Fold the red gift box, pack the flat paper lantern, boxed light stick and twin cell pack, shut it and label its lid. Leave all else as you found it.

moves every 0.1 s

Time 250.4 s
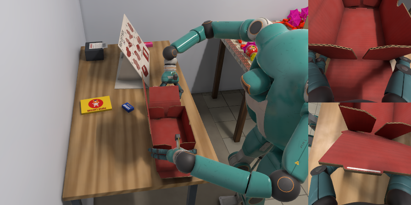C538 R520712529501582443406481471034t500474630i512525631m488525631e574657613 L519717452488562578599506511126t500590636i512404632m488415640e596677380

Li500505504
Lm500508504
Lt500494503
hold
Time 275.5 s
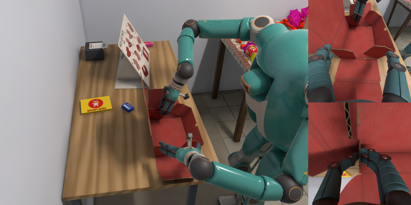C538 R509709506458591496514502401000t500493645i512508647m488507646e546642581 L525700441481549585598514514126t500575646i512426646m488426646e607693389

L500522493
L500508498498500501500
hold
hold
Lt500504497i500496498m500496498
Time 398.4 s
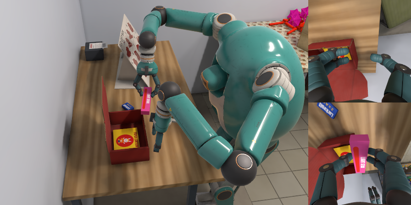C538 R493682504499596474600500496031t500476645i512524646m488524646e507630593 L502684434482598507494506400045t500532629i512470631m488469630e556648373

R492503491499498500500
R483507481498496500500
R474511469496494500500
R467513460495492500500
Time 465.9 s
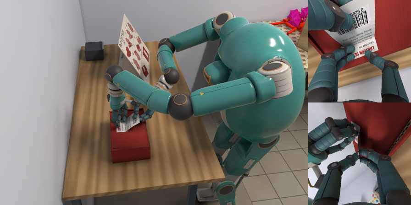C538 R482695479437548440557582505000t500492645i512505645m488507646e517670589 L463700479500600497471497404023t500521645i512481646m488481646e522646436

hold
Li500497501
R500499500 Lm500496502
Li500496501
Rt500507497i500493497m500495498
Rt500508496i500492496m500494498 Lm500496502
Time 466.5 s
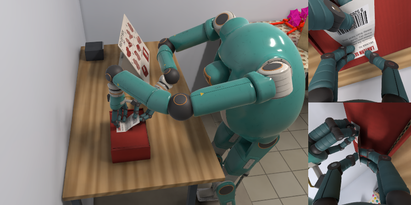C538 R482694479437548440557582505000t500492645i512505645m488507646e516670589 L463700479500600497471497404023t500521645i512481646m488481646e522646436

Rt500504498i500496498m500497499
R500499500t500499500i500501500m500500499 Lm500496502
Rt500498500i500502500m500502500
Rt500497500i500503500m500503500 Li500496502m500495503
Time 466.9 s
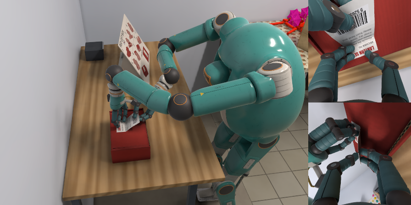C538 R482694479437548440557582505000t500491645i512507645m488508646e516670589 L463700479500600497471497404023t500521645i512480646m488481646e522646436

Rt500496500i500503500m500504500
Rt500494500i500505500m500506500
Ri500507501m500506500 Li500496501
Ri500506501m500506500 Lm500495502
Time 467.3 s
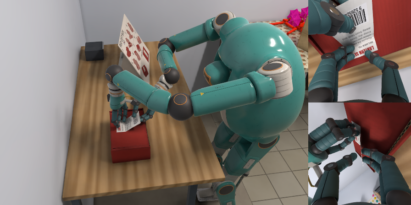C538 R482694479436548440557582505012t500485645i512514646m488514646e516670589 L463700479500600497471497404023t500521645i512480647m488481647e522646436

Ri500503501
R500500500m500503501
R501500500 Lm500494502
R503500500
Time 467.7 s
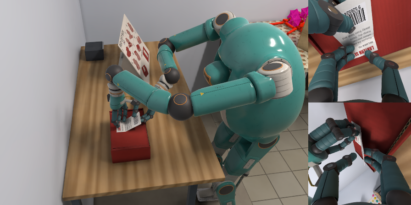C538 R482694479436548440557582505015t500485645i512516646m488518647e516670589 L463700479500600497471497404024t500521645i512480647m488481647e522646436

R507500501i500499500
R512500501m500499500
R516500501m500498499
R518500501500499499500m500497499 Li500498500
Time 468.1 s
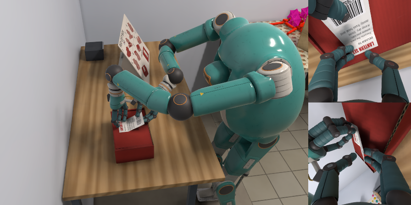C538 R487695481436548440557582505015t500485645i512515647m488518648e517672589 L463699479500600497471498404025t500521645i512478647m488479647e522646436

R519501501500499497500m500497498 Li500499500
R520503502500499495500m500496498
R519506503500500495500m500498499 Li500501500
R517508504501500495500 Li500502500
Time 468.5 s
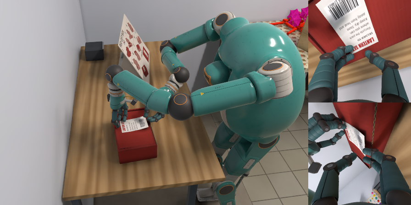C538 R496697481440552440562578506013t500485645i512515647m488515646e519674590 L463700479500600497471497404026t500521645i512478647m488479647e522646436

R514511503501500495500 Li500503500m500496502
R509516502
R506521501 L501505498501500500500m500497502
R503523500 L503505496503500500500
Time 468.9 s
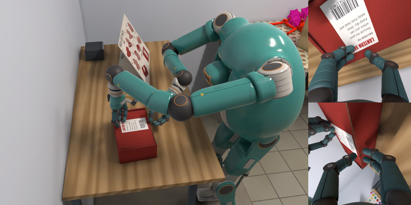C538 R499704482442555440565576506013t500485645i512515647m488515646e521677590 L463700479499600499471499404024t500521645i512480647m488479647e523646435

R499521500 L506505495503499500500
R495517499 L509505497m500497501
R494517500t500502500 L512505499500498499500
Rt500505500 L516505500500497499500
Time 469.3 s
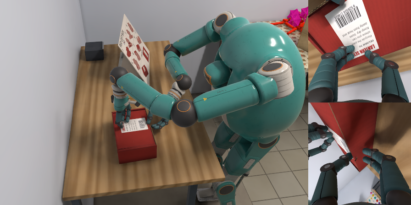C538 R499708482441553439563577506023t500475647i512515647m488515646e524680591 L467700479499600502473502404024t500521645i512480647m488479647e524648430

Rt500510498 L519505501500496499500m500497501
Rt500513498 L521505501500496499500
Rt500515497 L520505501500496499500
Rt500516497 L520504501500495498500m500498501
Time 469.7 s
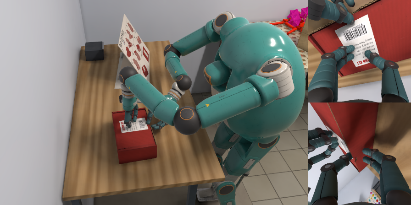C538 R498708482441553439563577505022t500476647i512515647m488515646e524680591 L476700479498600502479502402024t500521645i512480647m488479647e527651424

Rt500517496 L521504501500495498500
Rt500518495 L520504501500496499500
Rt500519495 L515504501500497499500
Rt500520494 L508504500
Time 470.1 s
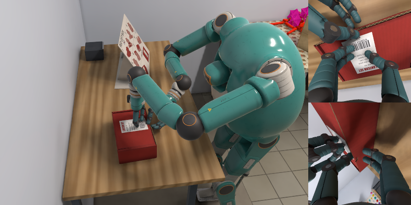C538 R498707482440552439563578505019t500478647i512515647m488515646e524680591 L483700480498600502484502401024t500521645i512480647m488480647e529654421

Rt500520494 Lt500501501
Rt500521493
Rt500521493 Lm500498500
R500510501t500522492
R500506501502500496500t500522492
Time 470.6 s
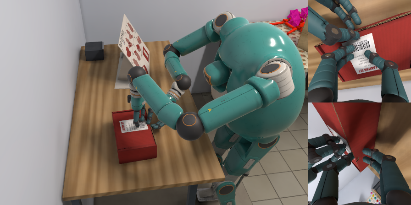C538 R498707482440553439563578505017t500481647i512515647m488515646e524680591 L483700480499600502484502401023t500520645i512480647m488479647e529654420

R500501501t500522492 Lt500502500m500499500
R501494501t500522492
R504490501t500520492 Lt500503501
R509489502t500516492i500496499 Lm500500501
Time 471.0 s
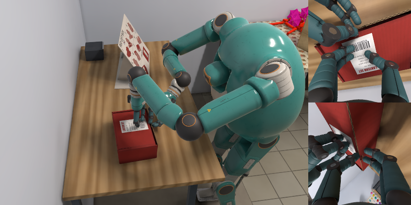C538 R499703482442555440565576506003t500496642i512517647m488515646e521677591 L483700480499600502484502401024t500520645i512480647m488479647e529654420

R513493503t500510494i500495499
R514499502t500496501i500499500e506508500 Lt500503501m500501500
R511508501t500486506
R504516501t500484506
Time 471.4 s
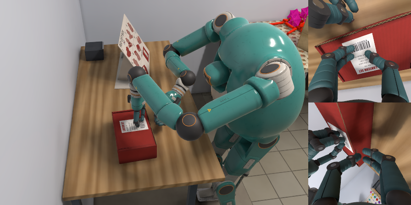C538 R504704483442555440565576507005t500492643i512515647m488515646e523680591 L483700480499600502484502401024t500521645i512480647m488480647e529654420

R499519500 Lt500503501
R495516499
R495510498 L501504499499499499500
R497505499 L502504499500497499500
